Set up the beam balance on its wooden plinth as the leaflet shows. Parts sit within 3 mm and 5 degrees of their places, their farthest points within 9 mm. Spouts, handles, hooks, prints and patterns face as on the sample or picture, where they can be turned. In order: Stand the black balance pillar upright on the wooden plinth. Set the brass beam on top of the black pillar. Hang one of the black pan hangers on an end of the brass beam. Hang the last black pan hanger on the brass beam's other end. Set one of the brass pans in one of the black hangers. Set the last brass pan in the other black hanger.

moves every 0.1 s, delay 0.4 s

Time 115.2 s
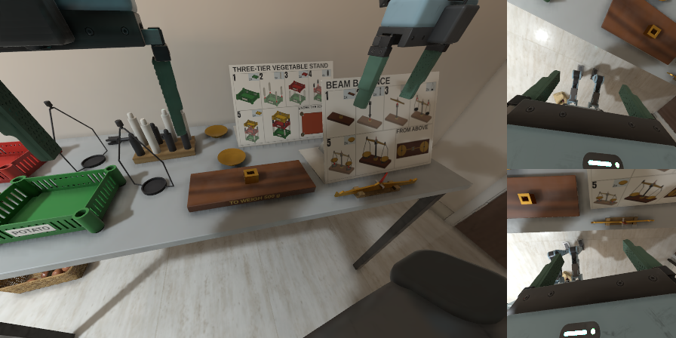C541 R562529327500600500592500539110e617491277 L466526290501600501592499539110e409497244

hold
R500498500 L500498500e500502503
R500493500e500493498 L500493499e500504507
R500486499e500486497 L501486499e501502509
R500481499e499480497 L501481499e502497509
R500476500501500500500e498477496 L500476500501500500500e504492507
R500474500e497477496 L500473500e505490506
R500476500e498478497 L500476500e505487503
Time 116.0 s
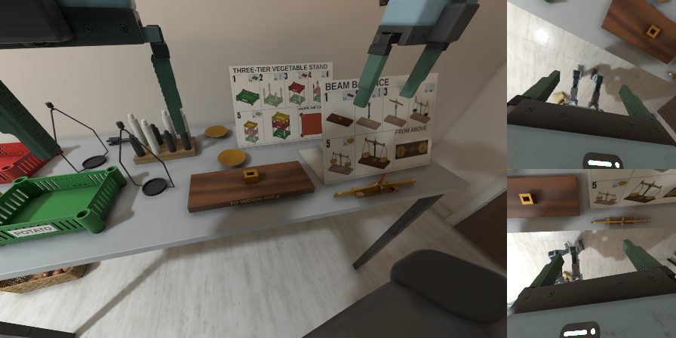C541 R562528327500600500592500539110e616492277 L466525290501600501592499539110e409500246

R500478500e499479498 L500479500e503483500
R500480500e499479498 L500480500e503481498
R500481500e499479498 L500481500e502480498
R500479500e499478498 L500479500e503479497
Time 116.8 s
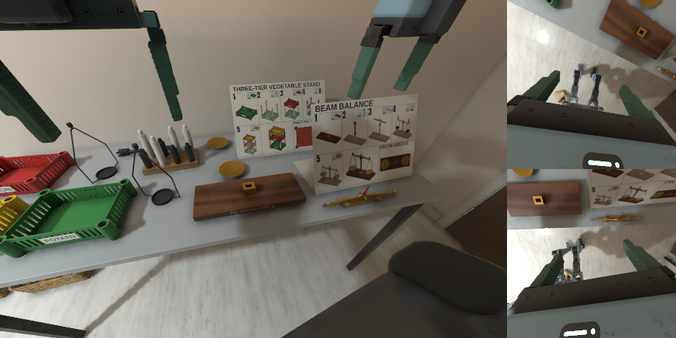C541 R560526331500600501592500538110e613491279 L464524294501600501592499539110e410507253

R500480500e499478498 L500480500e503480497
R500481500e499478498 L500481500e503480497
R500483501e499478499 L500483501e502481497
R500489501e500479500 L500489501e501484498
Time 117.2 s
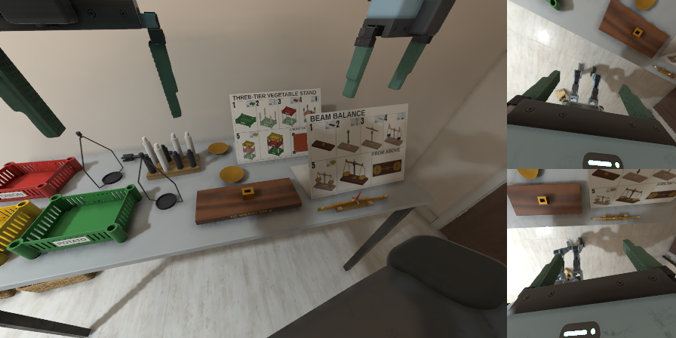C541 R559527334500600501592500538110e611491280 L463524297501600501592499539110e410507254

R499496502499500500500 L500497502499500500500e500492499
R499501501 Le500499500
R500503501 L499502501
hold
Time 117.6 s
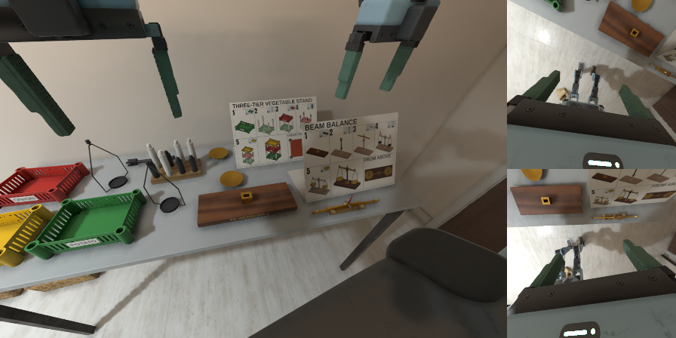C541 R557529338500600501592500538110e609491284 L461526301501600501592499539110e409509257

hold
R500498499
B502501502
B507505507
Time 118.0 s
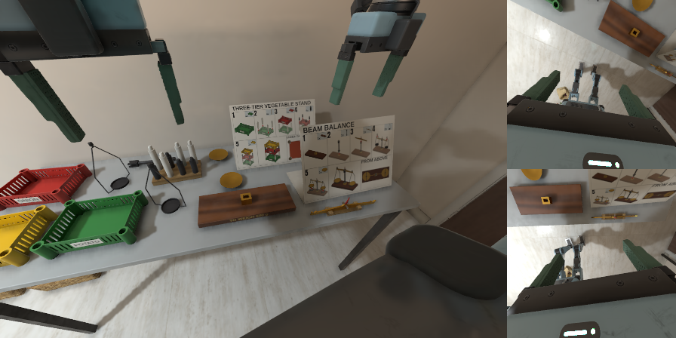C541 R557532339500600500592500538110e608491285 L461529302501600500592499539110e409510258

B514509514
B522514521
B529519528
B534524535
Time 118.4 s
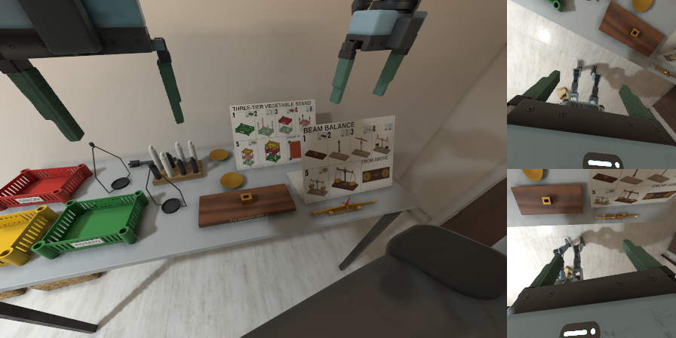C541 R556531339499600500592500538110e609491285 L461528302501600501592499539110e409509258

B539528540
B544531545
B549534549
B552536553
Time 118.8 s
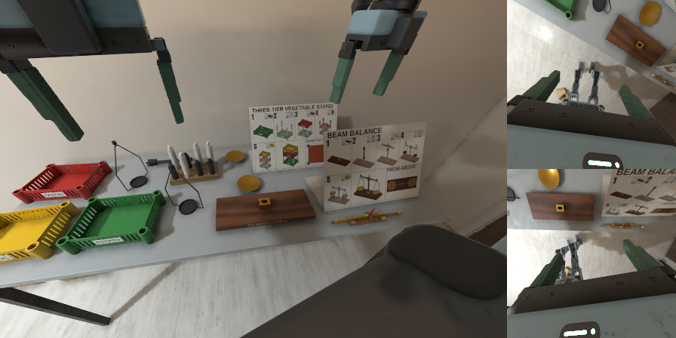C541 R556531339499600500592500538110e611491282 L461528302500600501592499539110e411509258

B554538555
B555540557
B556541557
B556541557
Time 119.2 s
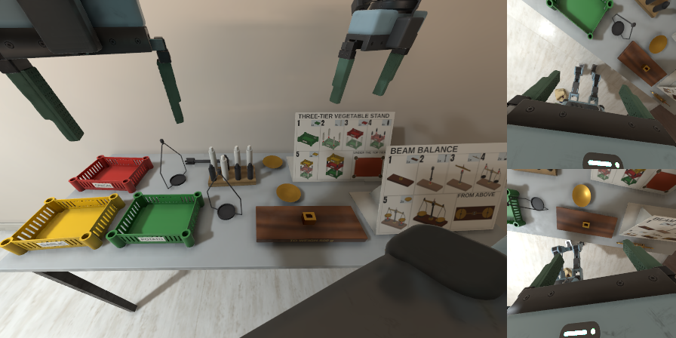C541 R556531339500600500592500538110e612491281 L461528302501600501592499539110e412509258

B555540557
B553538555
B551536552
B548533548
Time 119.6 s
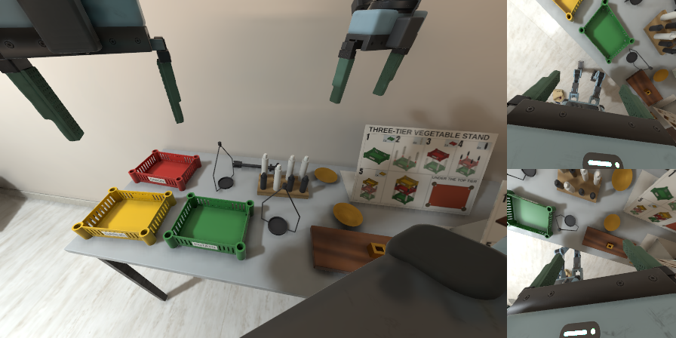C541 R556531339500600500592500538110e613491281 L461528302501600501592499539110e413509258

B544531545
B538527539
B532522533
B527518528
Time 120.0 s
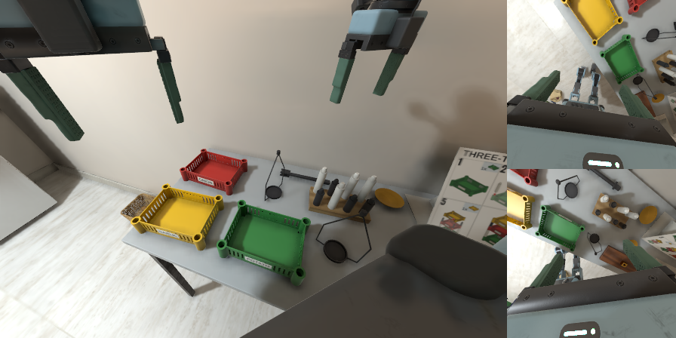C541 R557531339500600500592500538110e613491281 L461528302501600500592499539110e413509257

B521514521
B514509514
B507504507
hold
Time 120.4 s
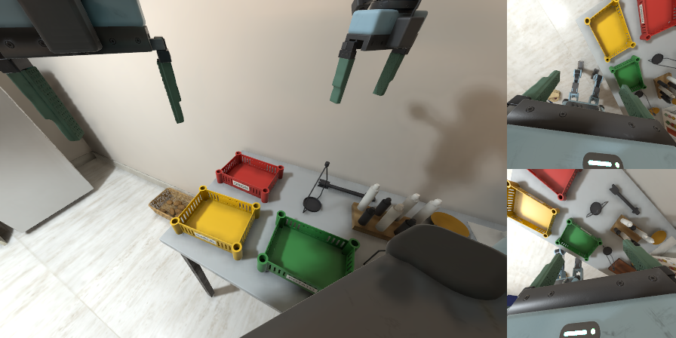C541 R557531339500600500592500538110e611491282 L461528302501600500592499539110e411509257

hold
hold
hold
hold
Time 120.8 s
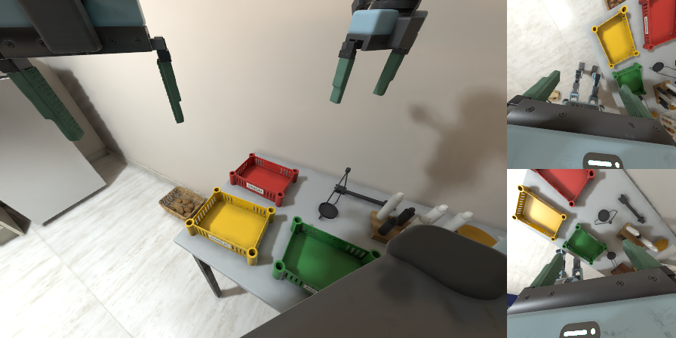C541 R557531339500600500592500538110e609491284 L461528302501600500592499539110e409509257

hold
hold
R509509499502505500460
R518519499505511501460
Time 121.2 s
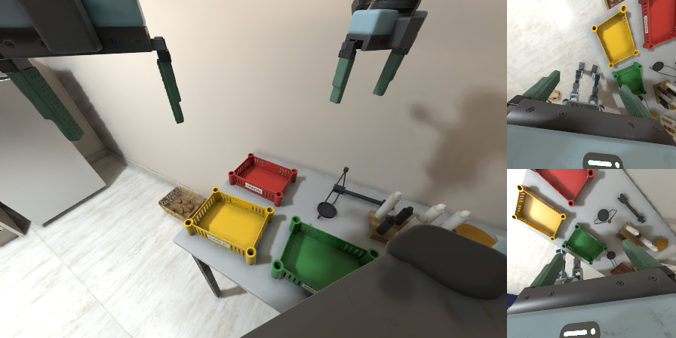C541 R557531339500600500592500538110e609491285 L461528302501600500592499539110e409509258

R527529500508519502460
R532536501510525502460
R532540504509529503463
R531540507508531503500
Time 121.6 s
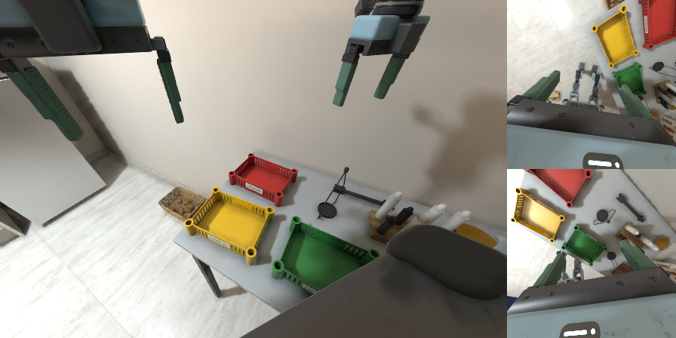C541 R559534339500600502594499533094e610491284 L461528302501600501592499539110e409509258

R530541509507532503500
R529542510506532502500
R528543511504532502500
R528543511503533501500
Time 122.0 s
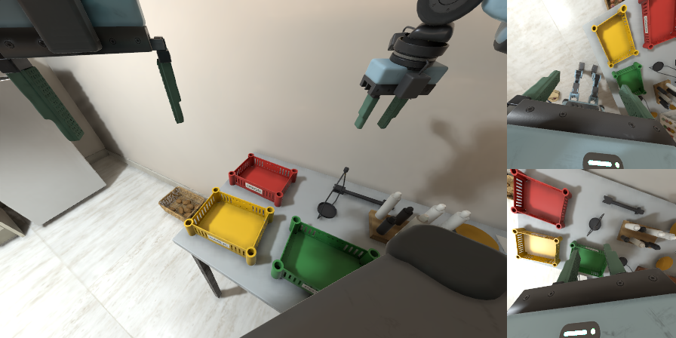C541 R572550340499599516600501496037e624502278 L461528302501600501592499539110e409509258

R527543512502533500500
R526543512501533499500
R525542512500532498500
R524542512499532496500
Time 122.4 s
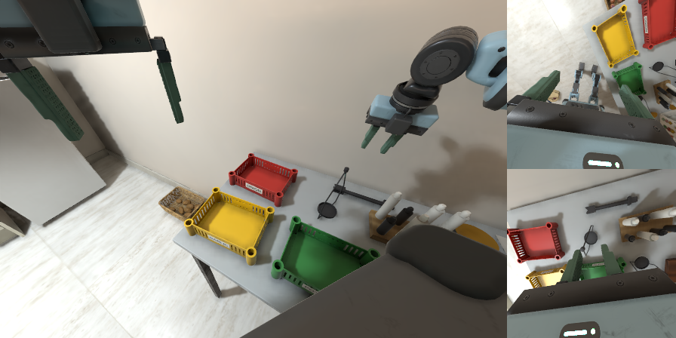C541 R584568345505597522586507450036e632513276 L461528302501600501592499539110e409509258

R523542512498532494500
R522541511498532493500e477498532
R520539511498531491500e469495536
R518538510497530489500e464500540
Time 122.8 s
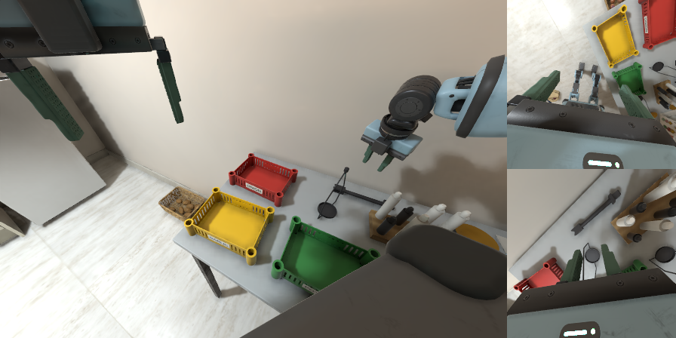C541 R595587350517597517553506415036e632517280 L461528302501600501592499539110e409509258

R517538509497529487500
R517538509497528485500
R515538508497526483500
R512536507497523483500
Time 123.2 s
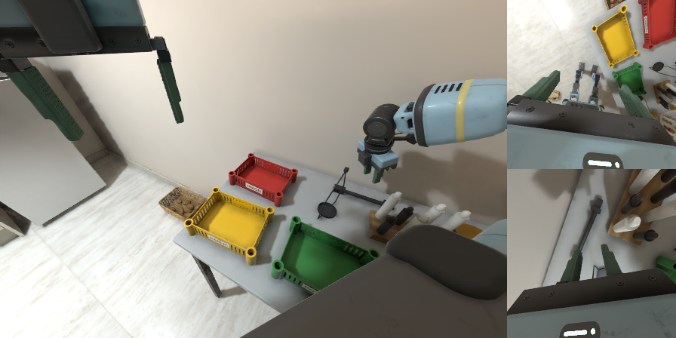C541 R605605355534594501507498400036e622516294 L461528302501600501592499539110e409509258

R509530505498517486500
R506522503499511490500
R504512502500505495500
hold
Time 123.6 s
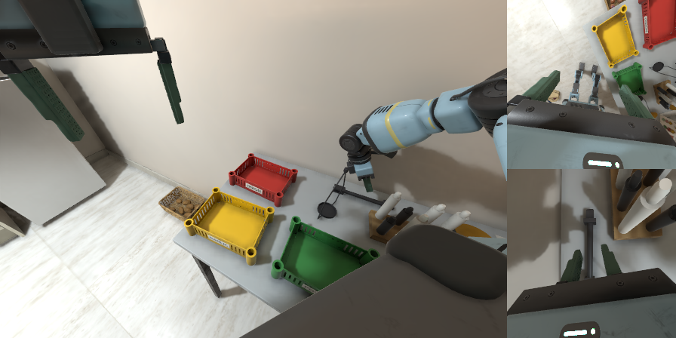C541 R612621359550584478465497406036e604524312 L461528302501600501592499539110e409509258

R500500500
hold
hold
R507507494
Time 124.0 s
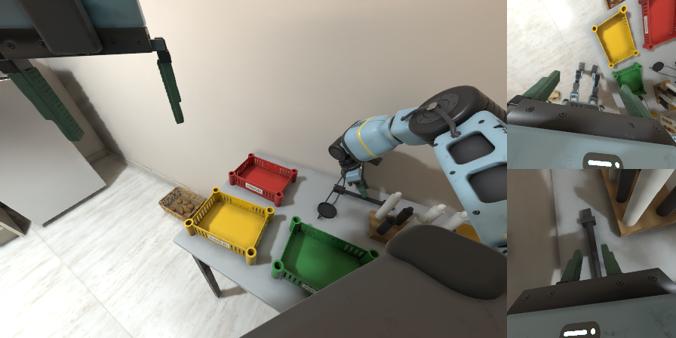C541 R614629360557576469452500412036e593536321 L461528302501600501592499539110e409509258

R514513489
R516515488499500500500
R513514491
R510512494
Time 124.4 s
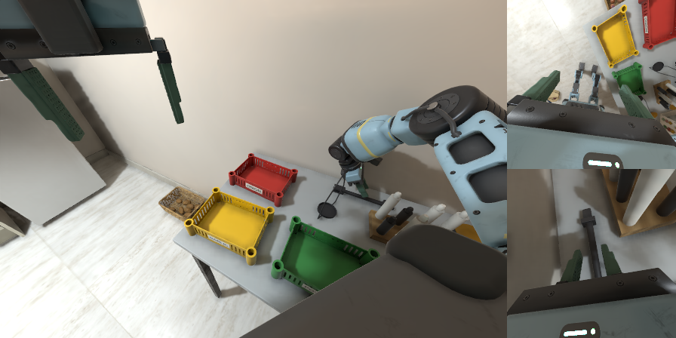C541 R614629360557577470452501412036e593536320 L461528302501600501592499539110e409509258

R508509495
R504505498
R501502499
hold
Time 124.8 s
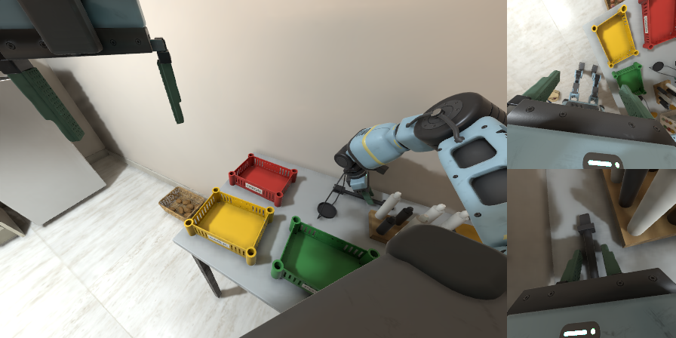C541 R620635356557576469452500412036e596539320 L461528302501600501592499539110e409509258

R500500500500500500464
hold
hold
hold
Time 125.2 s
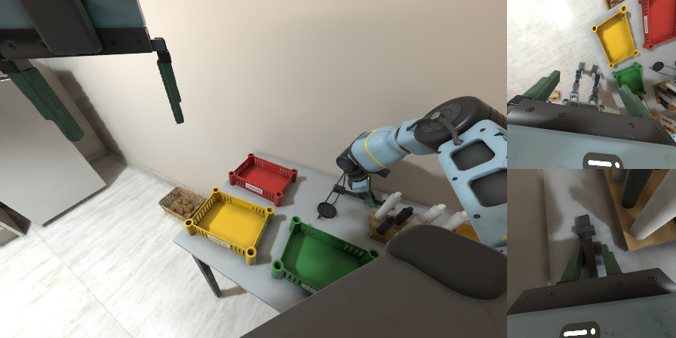C541 R622637355557576469452500412036e597540319 L461528302501600501592499539110e409509258

hold
hold
R500492500
R500482500
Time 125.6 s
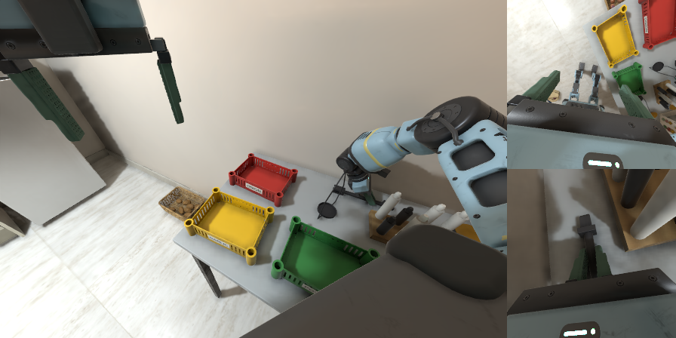C541 R622637355557576469452500412016e597540319 L461528302501600501592499539110e409509258

R501472501
R501466500499499501500
R503458499496495503500
R504452498491490505500
R504451494486484508500
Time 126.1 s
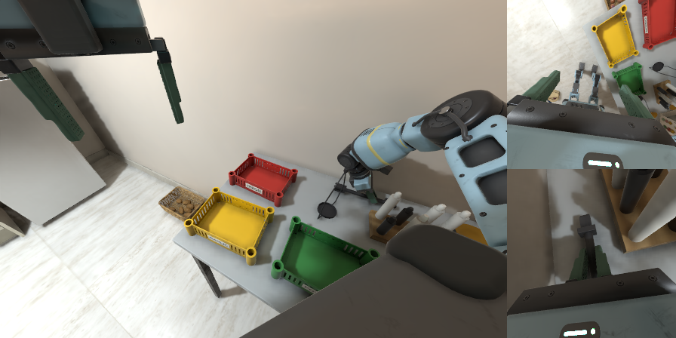C541 R622632354557576469452500412015e598537318 L461528302501600500592499539110e409509257

R502454492483480511500
R500459490482479512500e513479483
R499463488481479512500
R497466487481479512500
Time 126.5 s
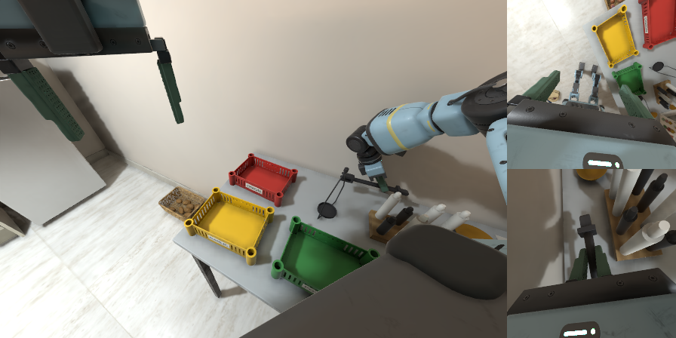C541 R623614354556577468463489408015e604526313 L461528302501600500592499539110e409509258

R496469486481479513500
R495471485481479513500
R494473483480479513500
R493475483480480514500
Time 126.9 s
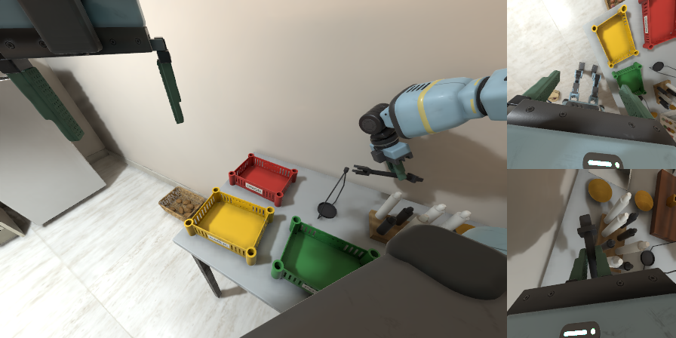C541 R623597349552578465498460408015e611517305 L461528302501600500592499539110e409509258

R493477483481480515500e500486490
R492479482481480515500e494479491
R491480481481481515500e492480492
R490482481481481516500e492482493
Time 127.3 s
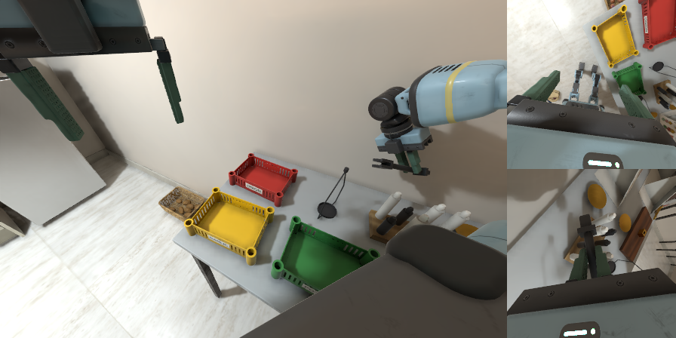C541 R621585342549577460536440428015e616512298 L461528302501600500592499539110e409509258

R490486480481481517500e496487493
R489487479481482517500e496487493
R489490479481483518500e497491494
R488493478482483519500e496492495
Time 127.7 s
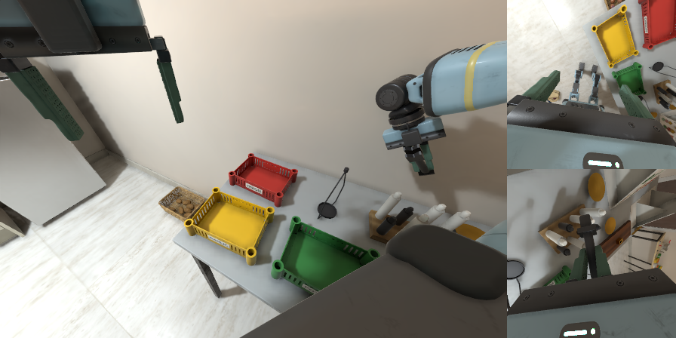C541 R618576334544576452567437462015e615505294 L461528302501600500592499539110e409509258

R487497478482484519500e501497496
R486502477482484519500e502500498
R486509475482485520500e502502500
R485519474484487520500e507510502
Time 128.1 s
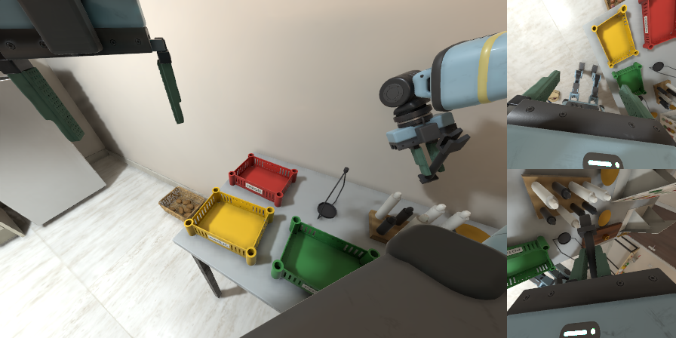C541 R613572325538573443588453499015e614500290 L461528302501600500592499539110e409509258

R484528474487489517500e505511506
R485536477492493510500e497509511
R488538482e495509513
R491532487e499511511
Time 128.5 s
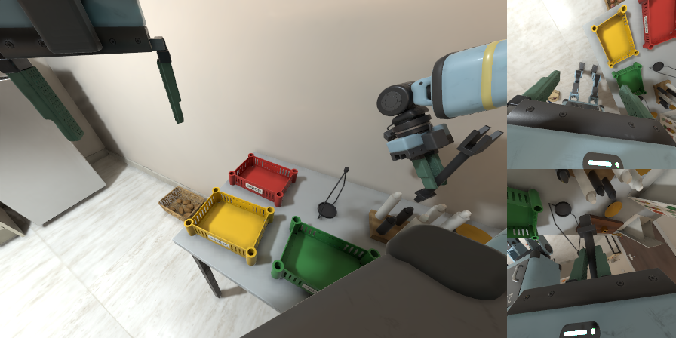C541 R607574314532567433594484530015e614500289 L461528302501600500592499539110e409509258

R495521492e501509507
R498511497e500506504
Re499502502
hold
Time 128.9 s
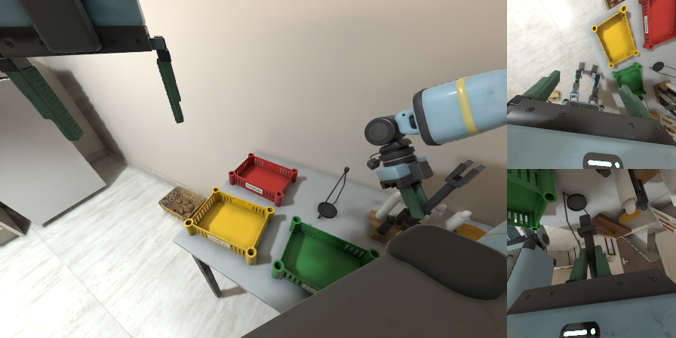C541 R601590305530564429592500538015e614504293 L461528302501600500592499539110e409509258

hold
hold
B499499495
B499498485
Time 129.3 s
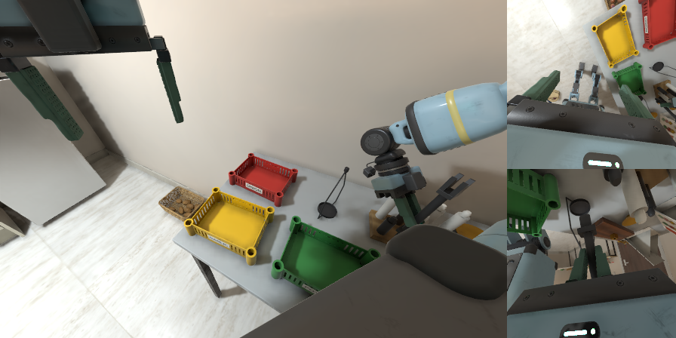C541 R600594304530564429592499538015e614507295 L461528302501600501592499539110e409509258

B498496474
B497495464
B497493455
B496492447
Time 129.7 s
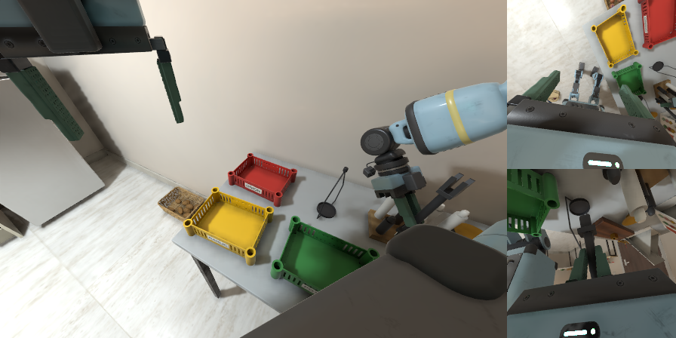C541 R600594304530564429592499538015e614507296 L461528302501600500592499539110e409509257

B495491439
R500499499499500500500 B494491433
R500499499 B494490428
B494489423
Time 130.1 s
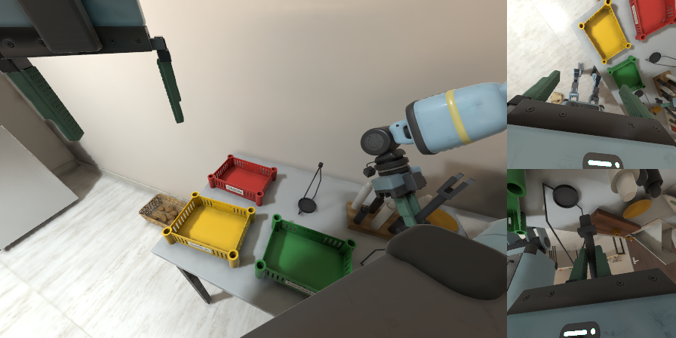C541 R600594304530564430592499538015e612507297 L461528302501600500592499539110e407509255

B494489421
B494489421
B494489422
B494489423
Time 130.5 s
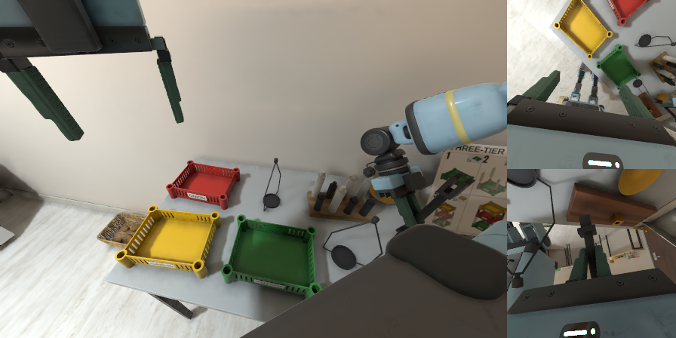C541 R600594304529564429592500538015e611507298 L461528302501600500592499539110e407509255

B494489426
B494490431
B495491437
B495492444
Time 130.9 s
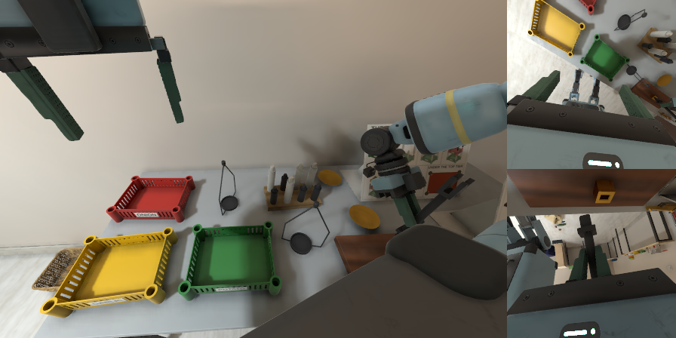C541 R600594304529564429592500538015e611507298 L461528302501600500592499539110e407509255

B496493453
B497495462
B498496472
B499497482
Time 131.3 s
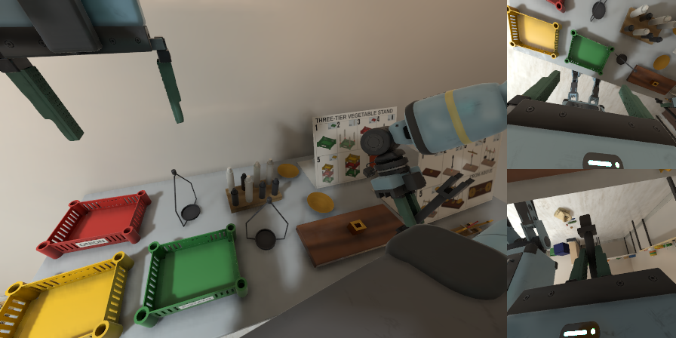C541 R600594304529564429592500538015e612507298 L461528302501600500592499539110e407509255

B500499492
hold
hold
hold
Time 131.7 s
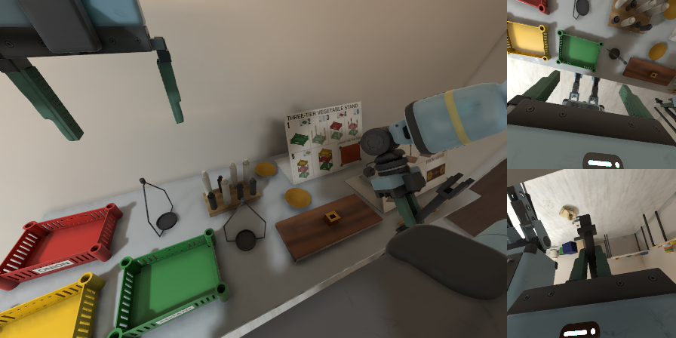C541 R600594304529564429592500538015e613507296 L461528302500600500592499539110e408509257

hold
hold
hold
hold
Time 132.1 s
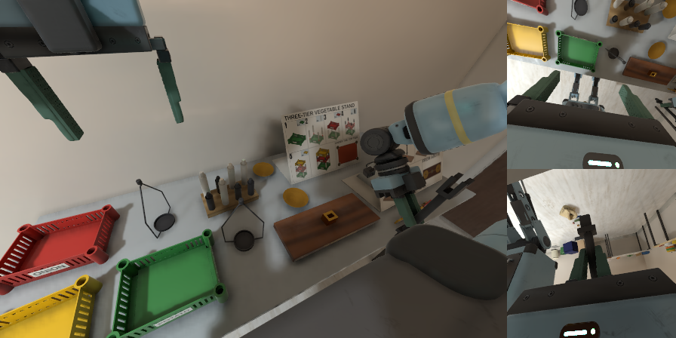C541 R600594304530564429592500538015e615507296 L461528302501600500592499539110e409509258

R492504507
R482509515499501500500
R471511522
R462509526500500501500
R458509529e468513528
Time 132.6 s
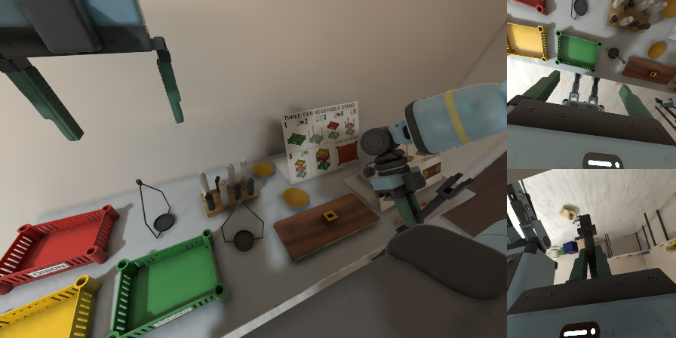C541 R600594304530564429592500538015e614507296 L461528302501600501592499539110e409509258

R458510530501500500500e471519526
R460511531501500500500e476527524
R465510529e480529520
R473508523e481521515
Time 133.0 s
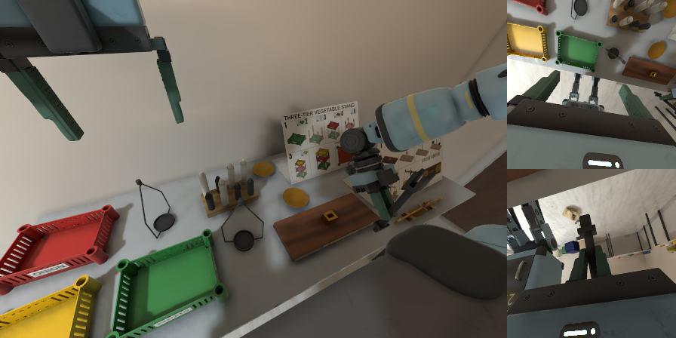C541 R589598312529563428593500538015e605511306 L461528302501600500592499539110e409509257

R481505516
R490502508
hold
hold
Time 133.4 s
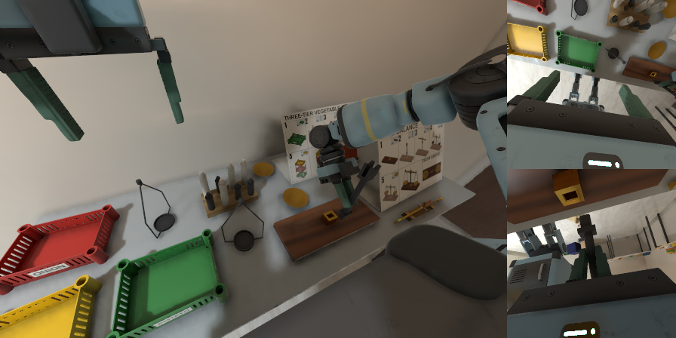C541 R572602326529564429593500538015e594522317 L461528302501600500592499539110e409509257

hold
hold
hold
R501500500
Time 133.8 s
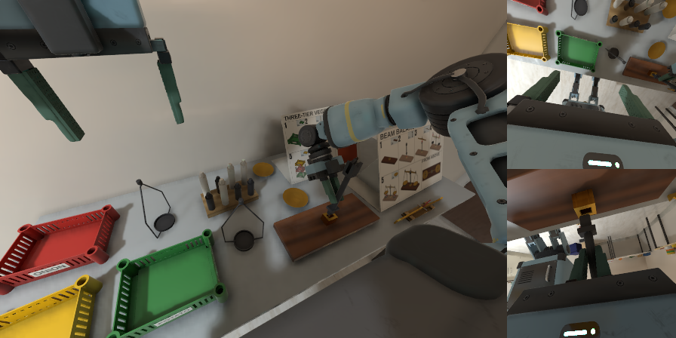C541 R567604330529564429593500538015e589525320 L461528302501600500592499539110e409509258

R502501500500500501500
R503503499
R502504499
R501505500
R500505500
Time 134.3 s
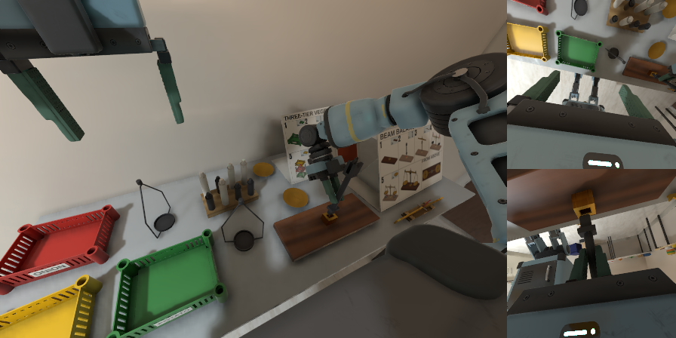C541 R567605330529564429593500538015e589525320 L461528302501600501592499539110e409509258

R500505500
R500505500
R500506500e502506501
R500506500e503507501
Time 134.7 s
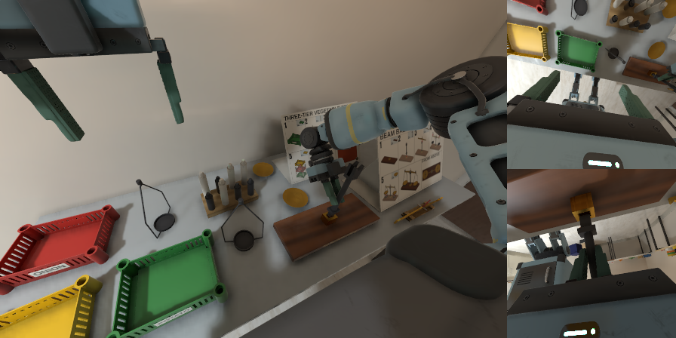C541 R568607330529565429593501538015e589526320 L461528302501600501592499539110e409509258

R500504500500500500500
hold
hold
hold
